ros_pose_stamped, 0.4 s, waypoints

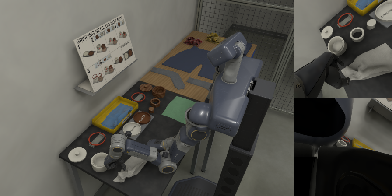R 333 205 30, 26 18 -95, 97 -1 26, 0, tips 14 29 124, 18 43 123, 6 45 63, -10 43 56, -22 42 51. L 409 378 80, -37 -5 -93, -93 1 37, 28, tips 15 -17 124, 15 -76 125, 6 -44 74, -10 -40 66, -22 -39 60. Base. Camera -92 982 1170, 38 -68 -63, -87 -49 1
right_pose: {position: {x: 0.3333, y: 0.2049, z: 0.0303}, orientation: {x: 0.693, y: 0.704, z: 0.155, w: 0.030}}
right_gripper: {position: 0.0000}
right_thumb: {thumb_x: 0.0142, thumb_y: 0.0293, thumb_z: 0.1238}
right_index: {index_x: 0.0181, index_y: 0.0429, index_z: 0.1228}
right_middle: {middle_x: 0.0064, middle_y: 0.0448, middle_z: 0.0628}
right_ring: {ring_x: -0.0101, ring_y: 0.0426, ring_z: 0.0556}
right_little: {little_x: -0.0220, little_y: 0.0420, little_z: 0.0509}
left_pose: {position: {x: 0.4088, y: 0.3781, z: 0.0800}, orientation: {x: 0.695, y: -0.694, z: -0.115, w: 0.152}}
left_gripper: {position: 0.0279}
left_thumb: {thumb_x: 0.0152, thumb_y: -0.0170, thumb_z: 0.1245}
left_index: {index_x: 0.0152, index_y: -0.0762, index_z: 0.1254}
left_middle: {middle_x: 0.0064, middle_y: -0.0436, middle_z: 0.0742}
left_ring: {ring_x: -0.0099, ring_y: -0.0401, ring_z: 0.0663}
left_little: {little_x: -0.0216, little_y: -0.0390, little_z: 0.0596}
base: {forward: 0.0000, left: 0.0000, turn_left: 0.000}

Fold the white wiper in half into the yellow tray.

right_pose: {position: {x: 0.3332, y: 0.2044, z: 0.0308}, orientation: {x: 0.692, y: 0.704, z: 0.155, w: 0.030}}
right_thumb: {thumb_x: 0.0193, thumb_y: 0.0627, thumb_z: 0.1097}
right_index: {index_x: 0.0235, index_y: 0.0174, index_z: 0.1059}
right_middle: {middle_x: 0.0064, middle_y: 0.0449, middle_z: 0.0627}
right_ring: {ring_x: -0.0106, ring_y: 0.0421, ring_z: 0.0557}
right_little: {little_x: -0.0216, little_y: 0.0420, little_z: 0.0511}
left_pose: {position: {x: 0.4181, y: 0.3774, z: 0.0685}, orientation: {x: 0.682, y: -0.683, z: -0.183, w: 0.187}}
left_gripper: {position: 0.0277}
left_thumb: {thumb_x: 0.0156, thumb_y: -0.0172, thumb_z: 0.1245}
left_index: {index_x: 0.0152, index_y: -0.0773, index_z: 0.1254}
left_middle: {middle_x: 0.0059, middle_y: -0.0436, middle_z: 0.0742}
left_ring: {ring_x: -0.0099, ring_y: -0.0401, ring_z: 0.0666}
left_little: {little_x: -0.0210, little_y: -0.0387, little_z: 0.0590}
